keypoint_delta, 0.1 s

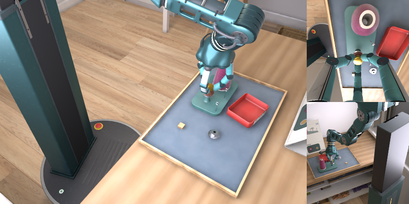R 159 520 570, 0 100 0, 46 0 -89, 18, tips 0 -17 153, 15 9 152, -15 9 152. Base. Camera 1368, 0 72 70, 100 1 0

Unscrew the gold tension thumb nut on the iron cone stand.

R500499500499500481500500520t500512494i488492494m511494494 B500500500
